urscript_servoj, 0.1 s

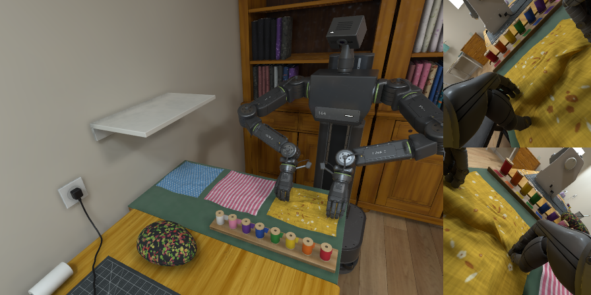R joints 72 36 -100 103 30 -62 81, 536 -86 10, 4 1 -100, 99 11 4, 0, tips 11 33 101, 17 35 103, 4 35 102, -10 38 102, -24 40 92. L joints 77 33 -106 107 32 -68 94, 518 83 12, 1 -1 -100, -100 -2 -1, 47, tips 13 -10 104, 18 -71 105, 3 -70 105, -10 -71 102, -23 -73 92. Torso joints 640. Base. Camera 1309 166 673, -73 -52 -45, -54 83 -9
servoj([1.2555, 0.6221, -1.7438, 1.8060, 0.5202, -1.0859, 1.4146]) # right
rq_move(255) # right
set_thumb([0.011, 0.033, 0.101]) # right
set_index([0.017, 0.035, 0.103]) # right
set_middle([0.004, 0.035, 0.102]) # right
set_ring([-0.010, 0.038, 0.102]) # right
set_little([-0.024, 0.040, 0.092]) # right
servoj([1.3412, 0.5821, -1.8535, 1.8591, 0.5539, -1.1913, 1.6319]) # left
rq_move(105) # left
set_thumb([0.013, -0.010, 0.104]) # left
set_index([0.018, -0.071, 0.105]) # left
set_middle([0.003, -0.070, 0.105]) # left
set_ring([-0.010, -0.071, 0.102]) # left
set_little([-0.023, -0.073, 0.092]) # left
set_torso([0.640])
set_base([0.000, 0.000, 0.0000])

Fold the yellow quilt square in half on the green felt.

servoj([1.2509, 0.6200, -1.7449, 1.7994, 0.5191, -1.0813, 1.4135]) # right
set_thumb([0.018, 0.062, 0.084]) # right
set_index([0.014, 0.018, 0.092]) # right
set_middle([0.005, 0.027, 0.099]) # right
set_ring([-0.010, 0.039, 0.102]) # right
set_little([-0.023, 0.040, 0.092]) # right
servoj([1.3362, 0.5806, -1.8554, 1.8517, 0.5457, -1.1875, 1.6353]) # left
rq_move(116) # left
set_thumb([0.014, -0.014, 0.104]) # left
set_index([0.018, -0.070, 0.105]) # left
set_middle([0.003, -0.071, 0.106]) # left
set_base([0.000, 0.000, 0.0002])
